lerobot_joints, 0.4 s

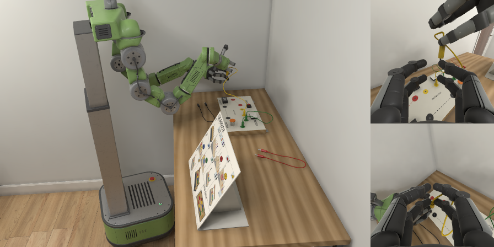R joints 6 4 36 105 74 -115 115, 608 -104 298, 68 52 -52, 52 -84 -16, 2, tips 18 -9 147, 18 9 147, -18 10 147, -18 -10 147. L joints -10 -11 39 82 80 -58 47, 602 -70 222, 59 -80 -9, -81 -59 0, 22, tips 18 19 146, 18 -19 146, -18 -19 147, -18 19 147. Torso joints 687. Base. Camera -102 -1689 980, 23 83 -51, 95 -30 -5
{"right_j1.pos": 6.0, "right_j2.pos": 4.3, "right_j3.pos": 36.1, "right_j4.pos": 104.5, "right_j5.pos": 73.9, "right_j6.pos": -114.5, "right_j7.pos": 115.1, "right_grip.pos": 2, "right_thumb_x.pos": 18.3, "right_thumb_y.pos": -9.0, "right_thumb_z.pos": 146.6, "right_index_x.pos": 18.4, "right_index_y.pos": 9.4, "right_index_z.pos": 146.5, "right_middle_x.pos": -18.4, "right_middle_y.pos": 9.7, "right_middle_z.pos": 146.9, "right_ring_x.pos": -18.4, "right_ring_y.pos": -9.9, "right_ring_z.pos": 146.8, "left_j1.pos": -10.1, "left_j2.pos": -11.3, "left_j3.pos": 39.0, "left_j4.pos": 82.4, "left_j5.pos": 80.0, "left_j6.pos": -58.1, "left_j7.pos": 47.2, "left_grip.pos": 18, "left_thumb_x.pos": 18.0, "left_thumb_y.pos": 19.2, "left_thumb_z.pos": 146.5, "left_index_x.pos": 18.4, "left_index_y.pos": -19.0, "left_index_z.pos": 146.4, "left_middle_x.pos": -18.4, "left_middle_y.pos": -18.8, "left_middle_z.pos": 146.7, "left_ring_x.pos": -18.4, "left_ring_y.pos": 18.6, "left_ring_z.pos": 146.6, "t1.pos": 687.1, "forward.pos": 0.0, "left.pos": 0.0, "turn_left.pos": 0.0}

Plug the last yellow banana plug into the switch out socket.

{"right_j1.pos": 8.2, "right_j2.pos": 0.9, "right_j3.pos": 34.2, "right_j4.pos": 107.4, "right_j5.pos": 59.3, "right_j6.pos": -107.3, "right_j7.pos": 116.1, "right_grip.pos": 2, "right_thumb_x.pos": 18.3, "right_thumb_y.pos": -9.2, "right_thumb_z.pos": 146.6, "right_index_x.pos": 18.4, "right_index_y.pos": 9.2, "right_index_z.pos": 146.8, "right_middle_x.pos": -18.4, "right_middle_y.pos": 7.3, "right_middle_z.pos": 145.8, "right_ring_x.pos": -18.4, "right_ring_y.pos": -6.9, "right_ring_z.pos": 145.8, "left_j1.pos": -9.9, "left_j2.pos": -15.1, "left_j3.pos": 40.9, "left_j4.pos": 85.9, "left_j5.pos": 79.2, "left_j6.pos": -59.4, "left_j7.pos": 49.6, "left_grip.pos": 18, "left_thumb_x.pos": 17.9, "left_thumb_y.pos": 19.2, "left_thumb_z.pos": 146.5, "left_index_x.pos": 18.4, "left_index_y.pos": -18.9, "left_index_z.pos": 146.5, "left_middle_x.pos": -18.4, "left_middle_y.pos": -18.4, "left_middle_z.pos": 146.0, "left_ring_x.pos": -18.4, "left_ring_y.pos": 19.0, "left_ring_z.pos": 146.7, "t1.pos": 687.2, "forward.pos": 0.2, "left.pos": 0.0, "turn_left.pos": 0.0}
